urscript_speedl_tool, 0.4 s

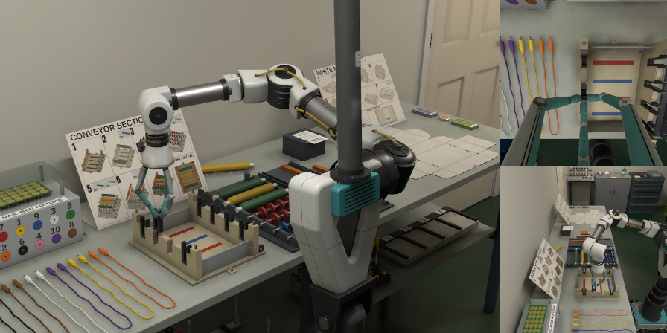R -235 892 1764, 0 100 0, 98 0 20, 7, tips 0 -11 199, 11 7 200, -5 3 197. Base. Camera 1033, 0 39 92, 100 -1 0

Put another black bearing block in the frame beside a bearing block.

speedl(in_tool([-0.001, -0.001, 0.019, 0.01, 0.09, 0.10]), a=5)
rq_move(255)
set_thumb([0.000, 0.000, 0.000])
set_index([0.000, 0.000, 0.000])
set_middle([0.000, 0.000, 0.000])
set_base([0.000, 0.000, 0.000])
